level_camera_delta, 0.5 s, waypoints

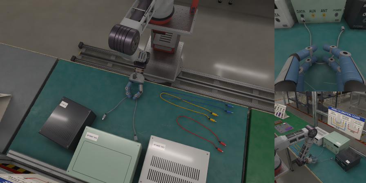R -91 1064 445, -28 45 -85, -95 0 31, 13, tips 18 -15 147, 18 15 147, -18 13 146, -18 -16 147. Base. Camera 1092, -5 91 41, 100 6 0

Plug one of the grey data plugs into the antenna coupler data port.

R504471506501499500501t500500500i500500500m500501500r500501499 B500500500
